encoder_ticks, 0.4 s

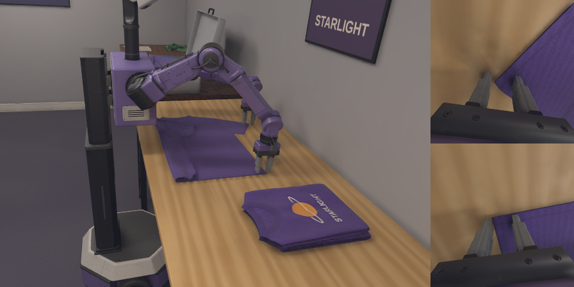R joints 129 16 -10 86 9 -52 -92, 527 -403 818, -5 0 -100, -100 1 5, 37. L joints 90 -3 54 23 96 95 -97, 663 104 817, -4 0 -100, -100 1 4, 39. Torso joints 688. Base. Camera -50 -1514 1494, 28 86 -42, 96 -28 6
3520,2233,1933,3025,2154,1461,1005,37,3073,2012,2660,2312,3145,3124,948,39,688,0,0,2048

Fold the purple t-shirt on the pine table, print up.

3510,2234,1936,3021,2152,1467,1003,37,3061,2003,2659,2291,3145,3125,939,39,688,0,0,2048
